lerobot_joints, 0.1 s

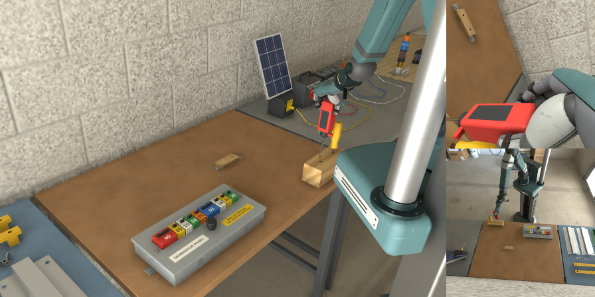R joints -4 24 133 -24 -42, 549 25 1075, 30 -38 -87, 80 60 2, 36, tips 17 21 125, 22 72 125, 3 73 125. Torso joints 799. Base. Camera -533 564 1588, 85 -15 -50, -16 -99 2
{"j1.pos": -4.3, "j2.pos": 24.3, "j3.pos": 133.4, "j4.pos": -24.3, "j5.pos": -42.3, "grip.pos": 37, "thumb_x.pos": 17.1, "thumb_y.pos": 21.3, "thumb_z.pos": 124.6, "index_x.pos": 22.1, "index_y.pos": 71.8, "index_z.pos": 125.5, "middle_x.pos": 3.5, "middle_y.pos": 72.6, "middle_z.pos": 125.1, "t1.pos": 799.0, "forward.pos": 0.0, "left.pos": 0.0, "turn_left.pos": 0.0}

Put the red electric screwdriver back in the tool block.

{"j1.pos": -4.2, "j2.pos": 24.7, "j3.pos": 133.4, "j4.pos": -24.9, "j5.pos": -42.5, "grip.pos": 22, "thumb_x.pos": 19.3, "thumb_y.pos": 53.3, "thumb_z.pos": 114.5, "index_x.pos": 20.5, "index_y.pos": 50.0, "index_z.pos": 118.5, "middle_x.pos": 4.3, "middle_y.pos": 63.0, "middle_z.pos": 121.8, "t1.pos": 799.1, "forward.pos": 0.1, "left.pos": 0.0, "turn_left.pos": 0.0}
